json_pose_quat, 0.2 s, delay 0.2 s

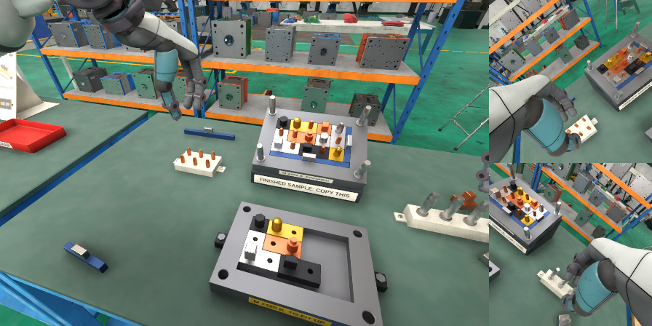R 617 -302 173, 0 0 -100, 98 18 0, 27, tips 21 34 154, 34 81 155, 9 82 155. L 645 269 237, 0 -1 -100, -99 13 0, 33, tips 21 -31 153, 34 -85 154, 9 -84 154. Base. Camera 259 25 424, 76 23 -61, 29 -96 0
{"right": {"position": [0.617, -0.302, 0.173], "rotation": [0.001, 0.642, 0.767, -0.002], "gripper": 0.027, "thumb": [0.021, 0.034, 0.154], "index": [0.034, 0.081, 0.155], "middle": [0.009, 0.082, 0.155]}, "left": {"position": [0.645, 0.269, 0.237], "rotation": [0.002, 0.659, -0.752, 0.002], "gripper": 0.033, "thumb": [0.021, -0.031, 0.153], "index": [0.034, -0.085, 0.154], "middle": [0.009, -0.084, 0.154]}, "base": [0.000, 0.000, 0.000]}

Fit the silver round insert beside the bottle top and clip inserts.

{"right": {"position": [0.617, -0.302, 0.172], "rotation": [0.000, 0.642, 0.767, -0.001], "index": [0.034, 0.082, 0.155]}, "left": {"position": [0.716, 0.201, 0.260], "rotation": [0.005, 0.697, -0.717, 0.000], "middle": [0.010, -0.084, 0.154]}}
